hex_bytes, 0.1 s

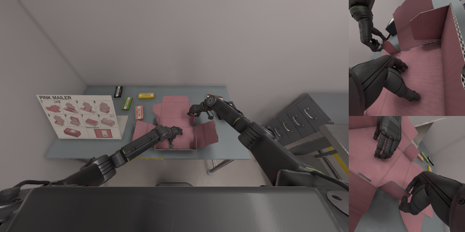R 132 678 458, 2 99 14, -99 0 15, 6, tips 14 25 91, 15 51 92, 5 36 62, -8 34 56, -18 33 50. L 14 721 317, 0 100 2, -77 1 -64, 69, tips 13 2 105, 18 -80 106, 3 -79 106, -11 -80 103, -23 -80 90. Base. Head 0 56. Camera 736, 0 83 56, 100 0 0

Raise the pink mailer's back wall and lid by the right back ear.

80380A80E800800800FB38008148008027EB8028008008008008008008008008008008008008008008001598008008008008008008007F1802800800800800800800800800800800800
